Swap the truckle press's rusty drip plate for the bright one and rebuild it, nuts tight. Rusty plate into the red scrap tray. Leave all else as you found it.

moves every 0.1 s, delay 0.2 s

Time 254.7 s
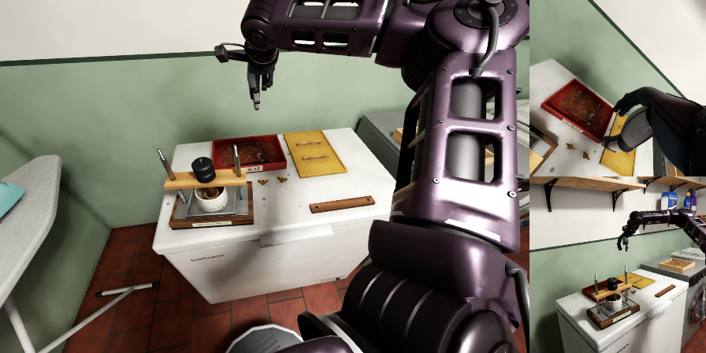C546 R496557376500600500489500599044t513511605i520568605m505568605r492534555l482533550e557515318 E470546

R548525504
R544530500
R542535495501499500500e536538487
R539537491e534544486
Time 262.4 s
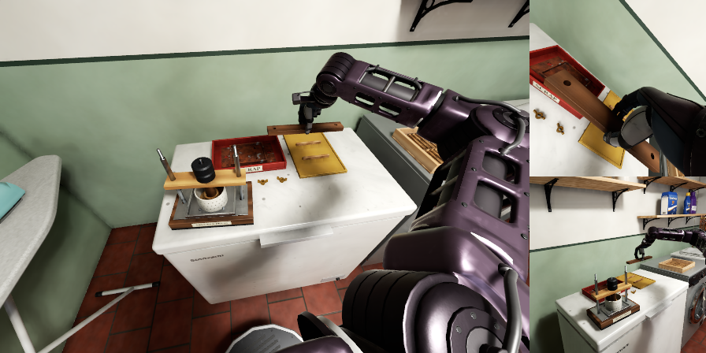C546 R527578380502600499487501599028t513518605i520559605m506559605r492535549l482535544e583544312 E470546

R451473511501501500500e457465517
R450475507e456464512
R448477502501501500500e455470510
R447482496e457474506
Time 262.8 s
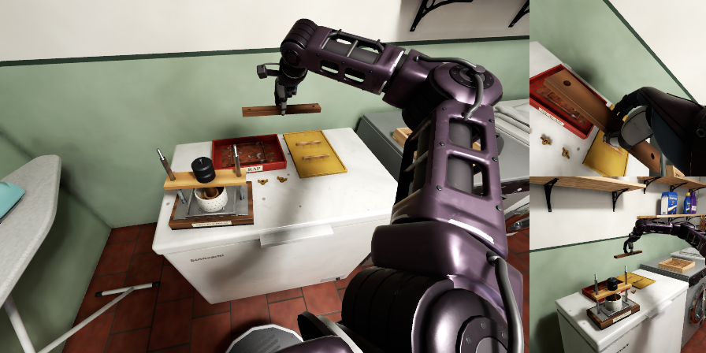C546 R508567386502600500488501599028t513518605i520559605m506559605r492535549l482535544e567533321 E470546

R446487490500501500500e457478504
R448492482e462481501
R450497474e466482498
R454502466501501500500e472484496
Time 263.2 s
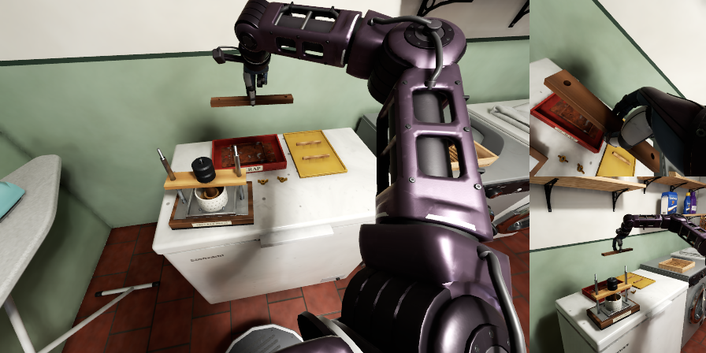C546 R487560384502600499489501599028t513518605i520559605m506559605r492535549l482535544e549521324 E470546

R460506461e476487496
R464510456e477484493
R468512454e477484492
R472513454500501500500e479488493
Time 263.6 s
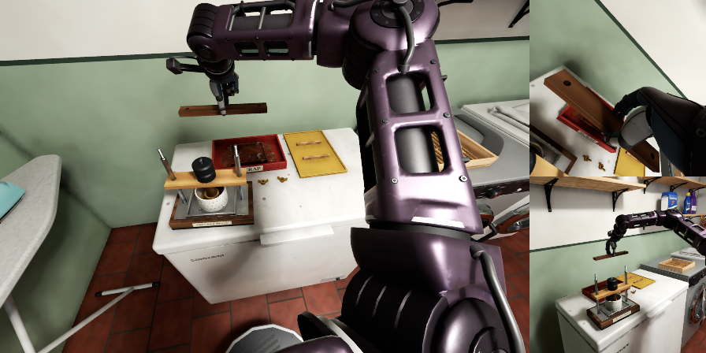C546 R468563369502600500490500599028t513518605i520559605m506559605r492535549l482535544e534513322 E470546

R475513455e478489492
R481511464e480487489
R487507474e485490491
R493503485
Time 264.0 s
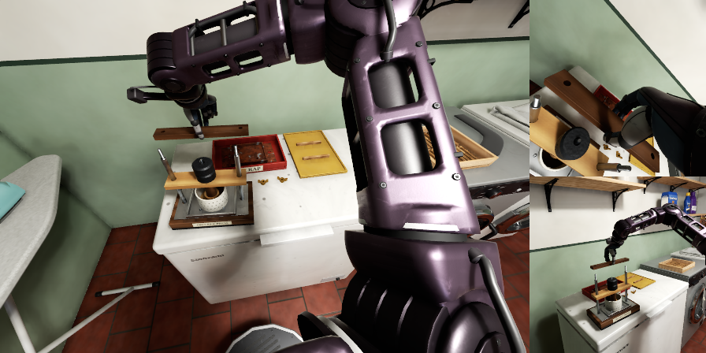C546 R459567354502600501491499600028t513518605i520559605m506559605r492535549l482535544e527509320 E470546

hold
Rt500508498m499495498
R500500499
hold
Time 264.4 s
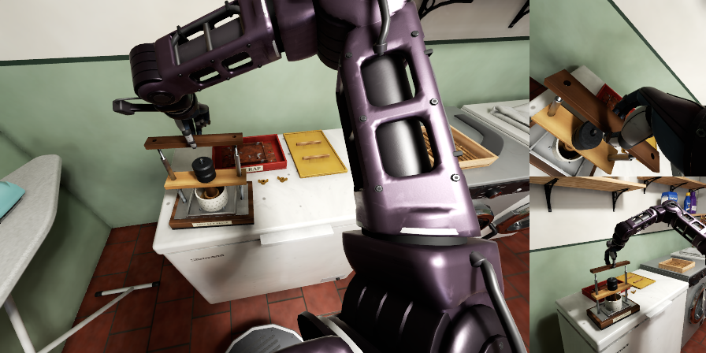C546 R457569349502600501491500600028t513518605i520559605m506559605r492535549l482535544e523506317 E470546

R499499498500500499500
hold
hold
hold
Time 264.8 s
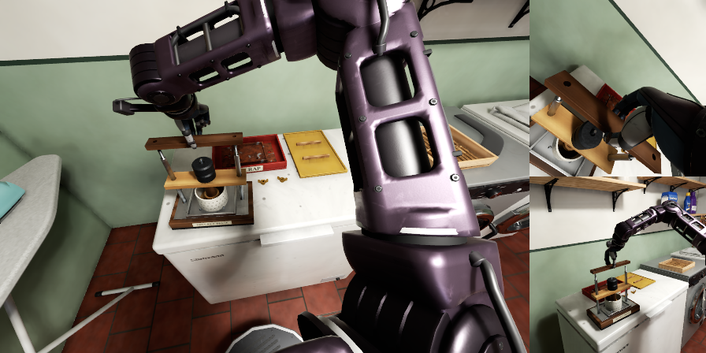C546 R457569349503600500491500600028t513518604i520559605m505558605r492535549l482535544e523506317 E470546

hold
hold
R500499498
hold
R500499498
R500499498
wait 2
R499503499500500502500
R499508499500500503500
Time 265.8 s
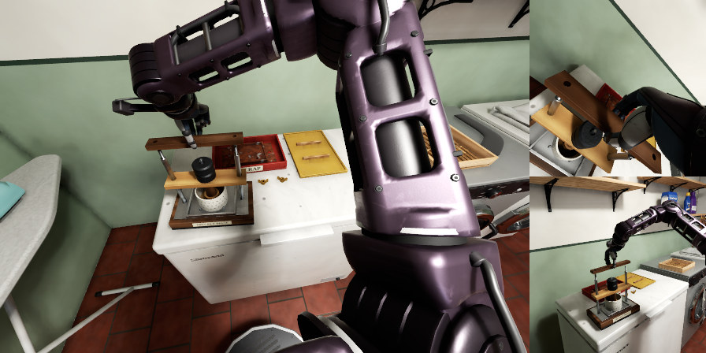C546 R457569349503600500491500600028t513518604i520559605m505558605r492535549l482535544e523506317 E470546

R499510499500500503500
R499508499
R499504499
hold
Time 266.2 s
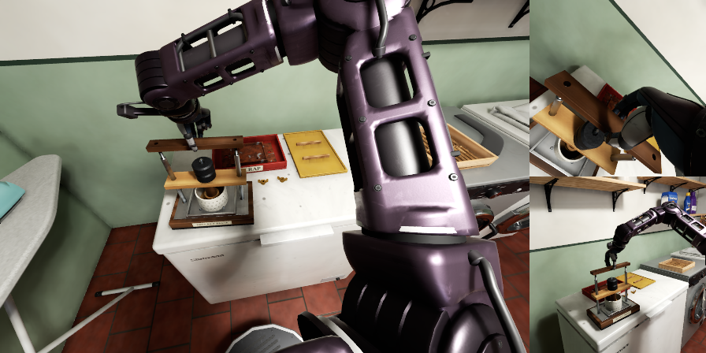C546 R457571349500600500491500600028t513518604i520559605m505558605r492535549l482535544e524508318 E470546

R500500498
hold
hold
hold
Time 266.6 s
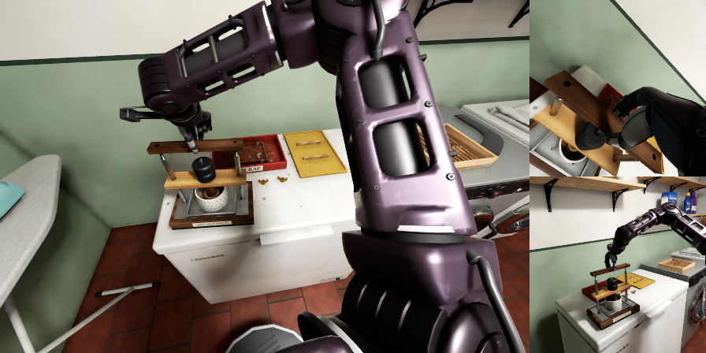C546 R457573349500600500491500600028t513518604i520559605m505558605r492535549l482535544e524508319 E470546

R499508498
R500516498
R500517499
R500512499
R499506498
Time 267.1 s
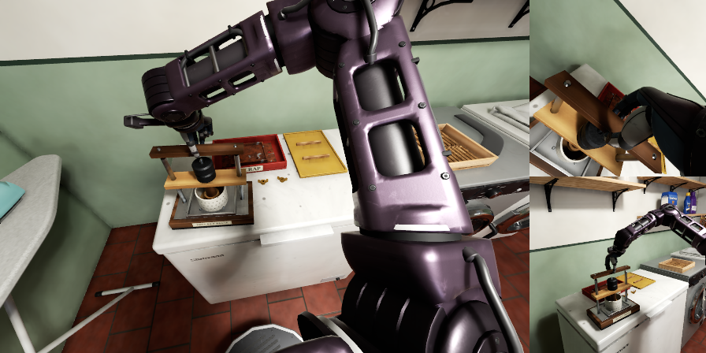C546 R457577349500600500491500600028t513518604i520559605m505558605r492535549l482535544e524510320 E470546

hold
hold
Rt499508499i500497500m500496499
hold
Rt500504500i500498500m500498500
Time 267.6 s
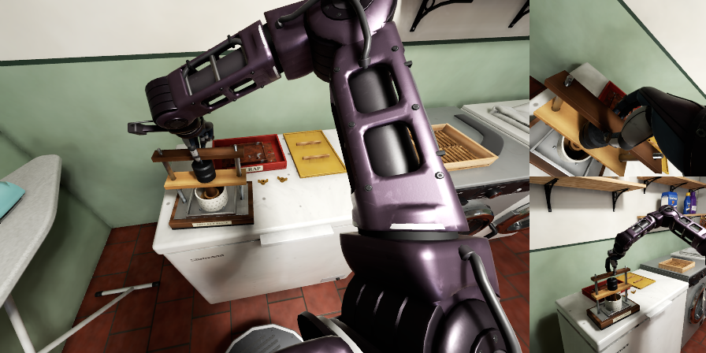C546 R457579349500600500491500600030t513517605i520559605m505559605r492535549l482535544e523511321 E470546

Rt501500500i500500499m500499500
Rt500498500i500502500m500502500
Rt500496500i500504500m500504500
Rt500493500i500508500m500508500r500500502l500500501
Rt500494500m500507500r500499504l500499503
Rt500497500
Rr500500503l501498504
Rr500500502
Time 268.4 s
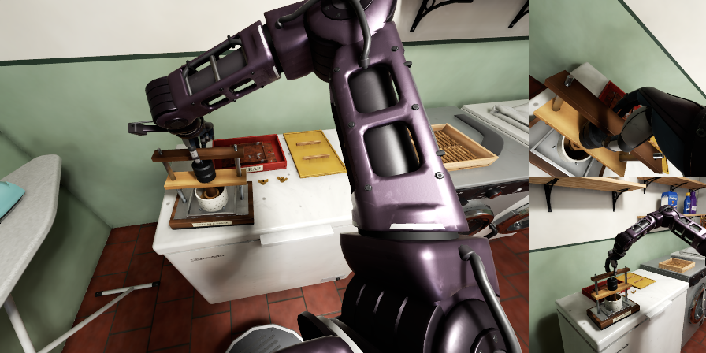C546 R457579349500600500491500600043t512511605i520567605m505566605r492535551l482534546e523511320 E470546

Rl501499502
R500494499r500500502l500500502
R500485499e502491495
R501477501t500505500i500495500m500495500r500499502
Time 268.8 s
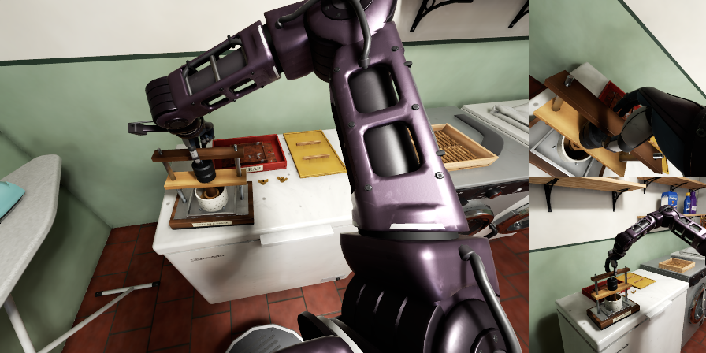C546 R457579349500600500491500600044t512511605i520568605m505567605r492534554l482533549e523511320 E470546

R503475504500501500500
R509479515500503500500t500505500m500495500
R518487528500505500500t500505500i500495500m500496500
R526496538500507499500t500503500i500499500m500499500r500500499
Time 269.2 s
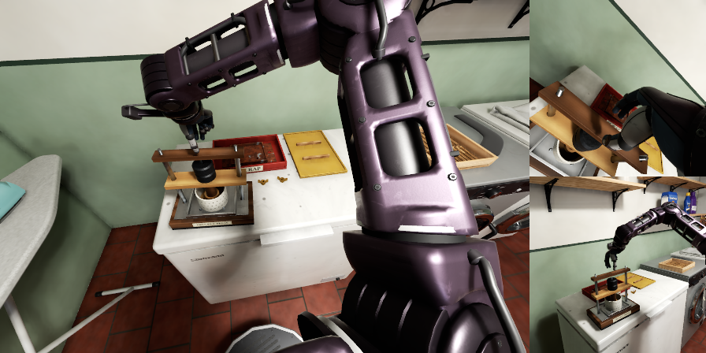C546 R458571350500600500491500600036t512514605i520564605m505563605r492533556l482533550e525508319 E470546

R530504541500508499500t501507499i500497500m500497499r500500498l500500498e516510507
R532511541500508500500t500502500i500499500m500499500r500501500l501500500e515512507
R533516538501508500500t500506499i500497500m500496500r500501499l500500499
R534521534501509500500t500498500i500499500m500500501r500500501l500500501
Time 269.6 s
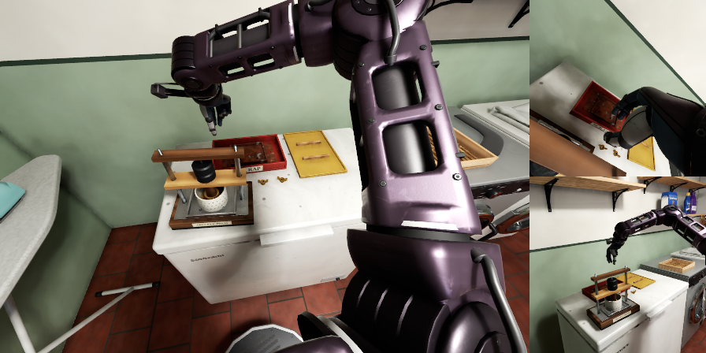C546 R468570366500600499501501600028t513520604i520561605m505560605r492533555l482533549e530511321 E470546

R535525531501509500500t500498500e518525512
R535529527500509500500i500501500
R536533523500509499500e518529511
R535536518501510499500e517529509
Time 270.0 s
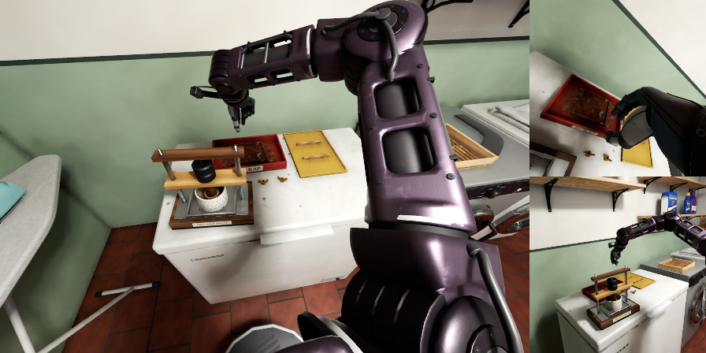C546 R482579380500600500513500599027t513520604i520559605m505559606r492534555l482533550e537518324 E470546

R534538514501510500500
R533540509501510500500e516529506
R532542504500511500500e516528504
R531544497500511500500e514525503
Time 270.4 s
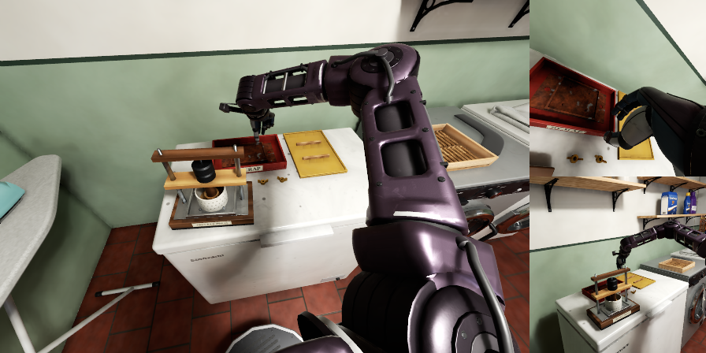C546 R498596388500600500528500596028t513519604i520560605m505560606r492534556l482533550e545532329 E470546

R529544491500511500500
R526544485500511499500
R523542481500511499500
R519535481500510500500
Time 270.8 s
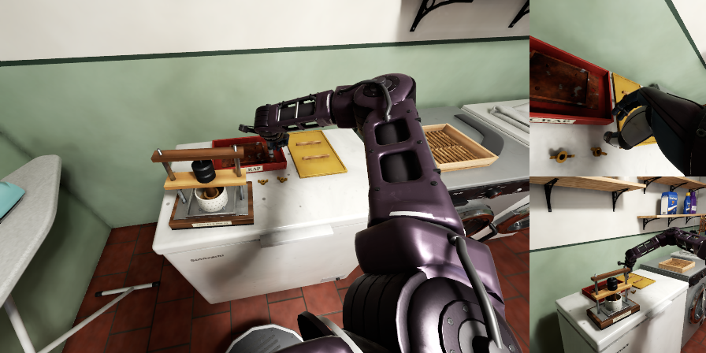C546 R508612386500600499541501591028t513519604i520560605m505560606r492534556l482533550e549539329 E470546

R514526483501508500500
R508516488500505500500
hold
R500501498500501500500
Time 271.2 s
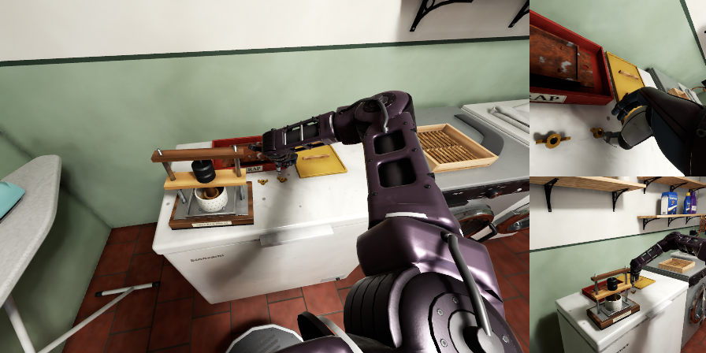C546 R515625380501600500552500585028t513519604i520560605m505560606r492534556l482533550e553546329 E470546

Re499497500
hold
hold
hold
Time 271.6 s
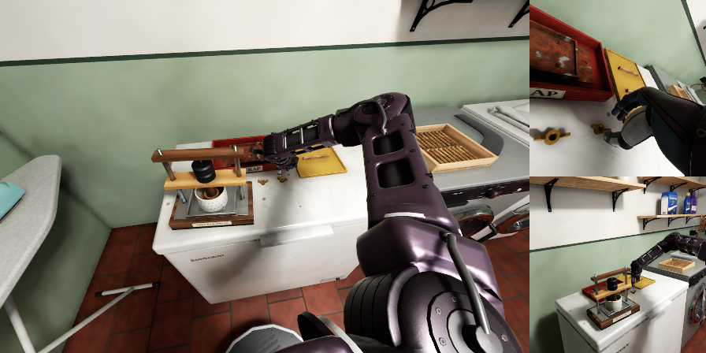C546 R516627379500600500553500585028t513519604i520560605m505560606r492534556l482533550e553547329 E470546

R499507499
R499516499e499515501
R499522500e498520502
R500522500e496516501
R499517499e496513501
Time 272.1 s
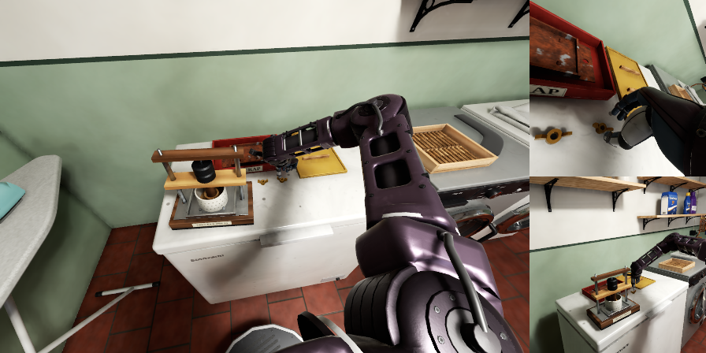C546 R516630379500600500553500585028t513519604i520560605m505560606r492534556l482533550e552549330 E470546

R499512499
R499506499
hold
R500500498
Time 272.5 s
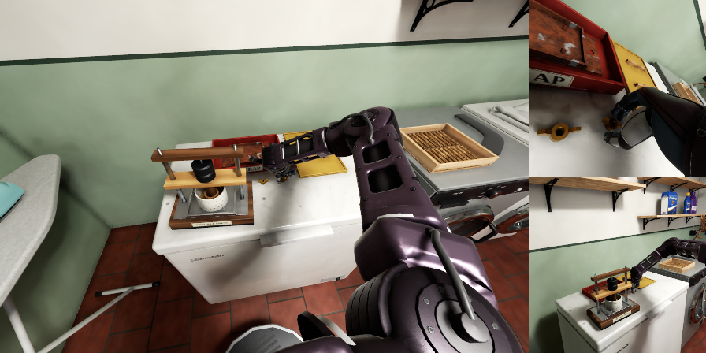C546 R516637380501600500553500585028t513519604i520560605m505560606r492534556l482533550e551554330 E470546

Rt500505500i500496500m500494500
hold
Ri500496500
Rt500504500i500495500m500494499
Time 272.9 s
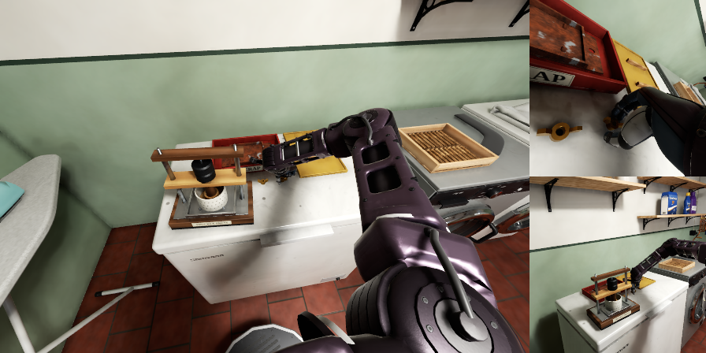C546 R516637380500600500553500585027t513519604i520559605m505559606r492534556l482533550e550554330 E470546

Rt500503500m500494499
Rt500503500i500495500
Rt500504500i500495500m500495500
Rt500499500i500495500m500501500
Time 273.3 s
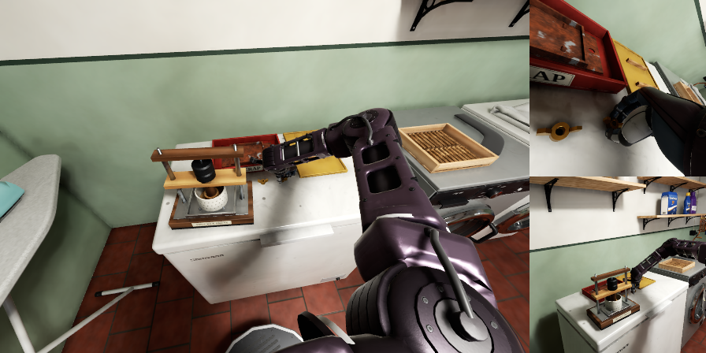C546 R516637380500600500553500585015t513525604i520553605m505551605r492534556l482533550e551554330 E470546

Rt500501500i500499500m501500500
Rt500507498i499499499m500498499r500500499l500500499
Rt501511497i499498498m500496498r500500497l500500498
Rt501508498i499498499m500497499
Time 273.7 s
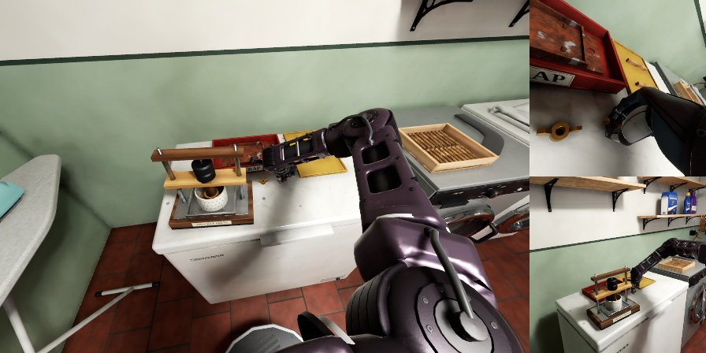C546 R516637380500600500553500585013t513524605i520550606m505550605r492534556l482533550e551554330 E470546

R499498499i500496499m500496498l501500498
R499494499r500500498l501500498
R499488499t500507498r500500498
R500484499r500500498l500500498
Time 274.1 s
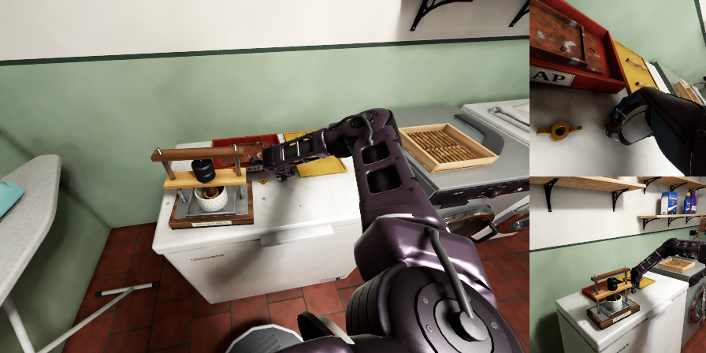C546 R516637380501600500553500585011t513526604i520551605m505550605r492534553l482533548e551554330 E470546

R500483499r499501498
R500489499
Rt500508498l500501499
Rr500501499l500501499
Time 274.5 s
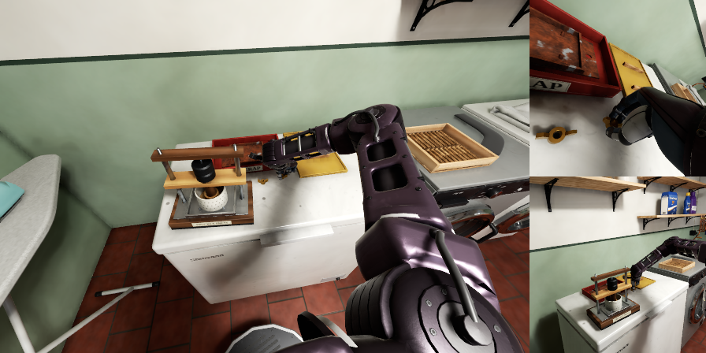C546 R516632380501600500553500585011t513526604i520550605m505549605r492534551l482533546e552552330 E470546

Ri499496499r500501498
Rl500501499
Rm500495499l500501499
hold
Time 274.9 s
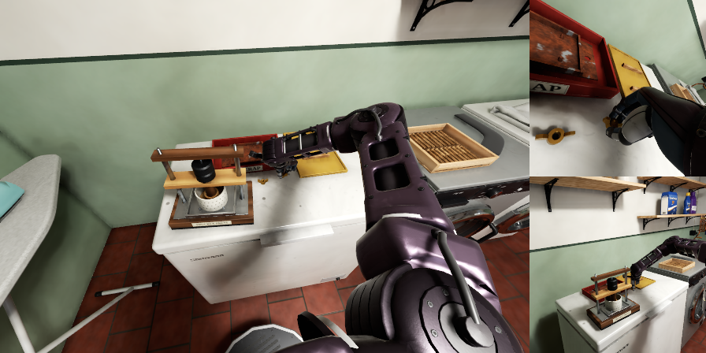C546 R516631380500600500553500585011t513526604i520550605m505549605r492535549l482534544e553551329 E470546

Rt501509498r500501499l500500499
Rm499495498
R497494501500499500500
R494485504500496500500
